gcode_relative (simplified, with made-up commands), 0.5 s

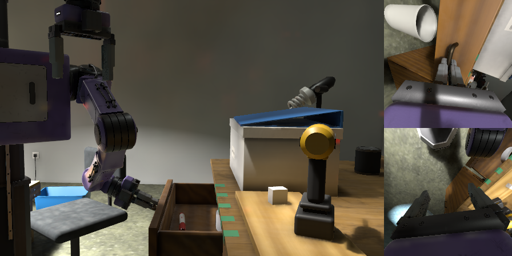R 420 68 1146, 0 0 -100, 0 100 0, 94. L 193 413 748, 65 65 -40, 28 28 92, 10. Camera 1049 -234 1100, -72 69 -9, 69 72 1

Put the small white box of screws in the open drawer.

T1 G91 G1 X-0.3 Y0.2 Z0.0
T2 G91 G1 X-1.8 Y-2.0 Z1.1 A0.0 B-0.1 C0.3 S39.8
